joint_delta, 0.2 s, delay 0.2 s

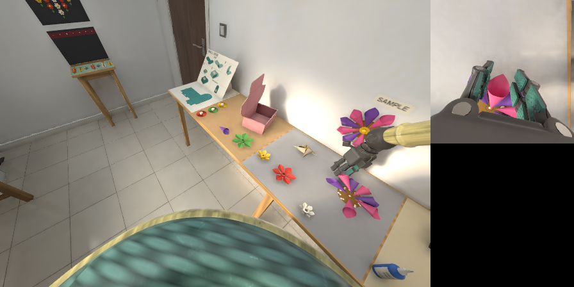R joints 140 40 -3 107 -52 -35 2, 651 -503 822, 1 0 -100, 24 -97 0, 45. Torso joints 602. Base. Camera 127 18 1449, 65 16 -75, 25 -97 0

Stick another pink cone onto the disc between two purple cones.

R481498501496497517503497 B500500500
